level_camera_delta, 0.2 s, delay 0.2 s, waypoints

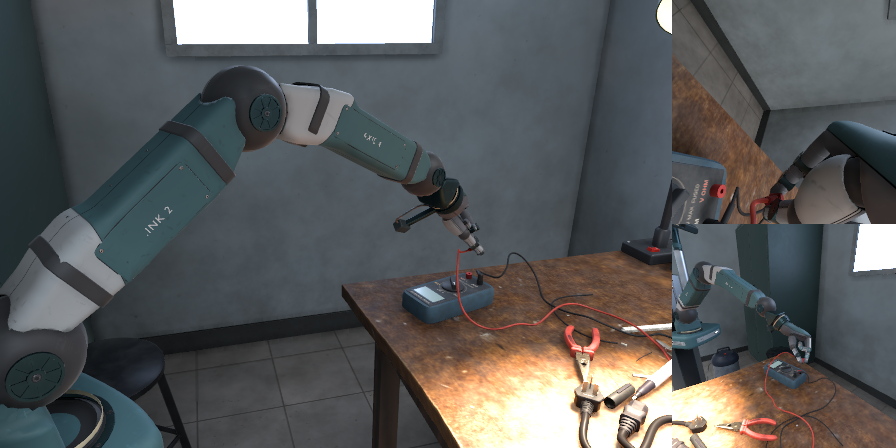R 274 385 918, 59 80 -9, 20 -3 98, 0, tips 14 38 124, 16 57 126, 6 45 63. Camera 485, 0 35 94, 100 0 0

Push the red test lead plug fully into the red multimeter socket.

R486521499500499500500t502510497i501490496m500500500
